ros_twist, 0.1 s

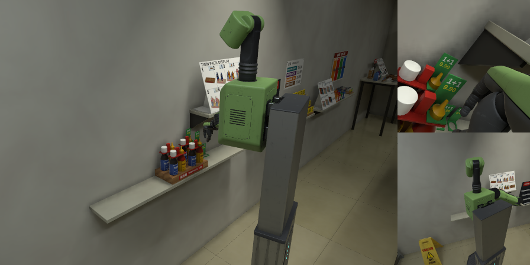R 410 -450 205, 19 -20 -96, 72 -63 28, 11, tips 15 28 124, 15 66 125, 6 44 74, -10 40 66. Base. Camera -258 984 844, 42 -83 -36, -89 -45 2

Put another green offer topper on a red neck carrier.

twist: {linear: {x: 0.084, y: -0.134, z: -0.112}, angular: {x: 0.03, y: -0.06, z: 0.35}}
gripper: {position: 0.011}
thumb: {thumb_x: 0.000, thumb_y: 0.000, thumb_z: 0.000}
index: {index_x: 0.000, index_y: 0.000, index_z: 0.000}
middle: {middle_x: 0.000, middle_y: 0.000, middle_z: 0.000}
ring: {ring_x: 0.000, ring_y: 0.000, ring_z: 0.000}
cmd_vel: {linear: {x: 0.000, y: 0.000}, angular: {z: 0.00}}
